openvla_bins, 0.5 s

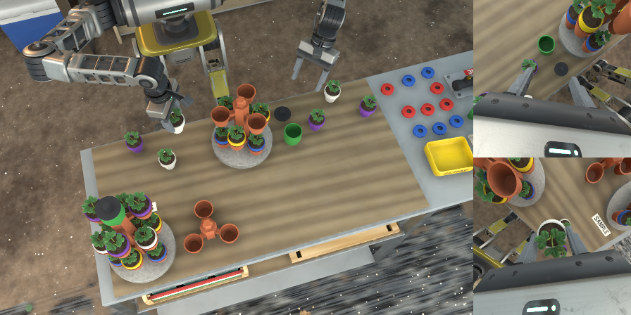R -175 -106 1247, 16 46 88, -24 88 -41, 53. L 214 -233 1367, -24 74 63, -83 -49 27, 72. Base. Camera 1325, -3 -44 -90

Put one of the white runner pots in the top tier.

208 98 126 128 128 128 111 198 116 189 149 132 109 166 128 128 128
